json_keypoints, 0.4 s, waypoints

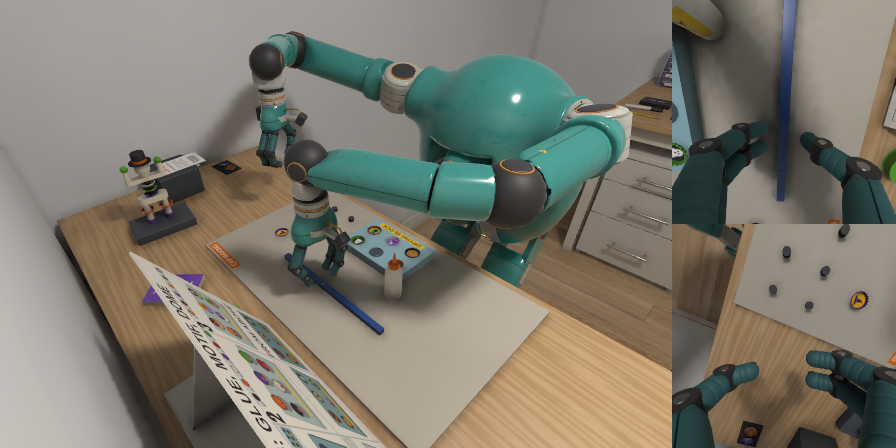R 423 -322 118, 0 0 -100, 90 44 0, 45, tips 0 -33 133, 12 29 131, -12 28 130. L 561 -14 40, 0 1 -100, 100 0 0, 34, tips 0 26 146, 12 -25 147, -12 -25 147. Base. Camera 880 442 557, -51 -63 -59, -75 66 -5
{"right": {"points": [423.5, -321.7, 237.7, 393.7, -336.1, 117.9, 452.1, -307.5, 117.5], "thumb": [0.0, -33.4, 132.5], "index": [11.5, 29.0, 130.9], "middle": [-11.5, 28.4, 130.4]}, "left": {"points": [561.2, -14.5, 159.9, 587.8, -13.9, 39.8, 533.6, -13.7, 40.0], "thumb": [0.0, 26.4, 145.9], "index": [11.5, -24.9, 146.6], "middle": [-11.5, -25.0, 146.7]}, "base": [0.0, 0.0, 0.000]}

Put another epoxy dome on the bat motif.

{"right": {"points": [423.7, -321.7, 237.7, 396.5, -334.3, 117.9, 449.2, -309.0, 117.6], "thumb": [0.0, -28.5, 129.1], "index": [11.5, 27.9, 129.8], "middle": [-11.5, 28.1, 130.3]}, "left": {"points": [562.6, -14.1, 149.7, 589.7, -14.0, 29.6, 535.2, -13.7, 29.7], "thumb": [0.0, 26.6, 146.1], "index": [11.5, -25.0, 146.5], "middle": [-11.5, -24.3, 146.6]}, "base": [0.3, 0.5, 0.000]}
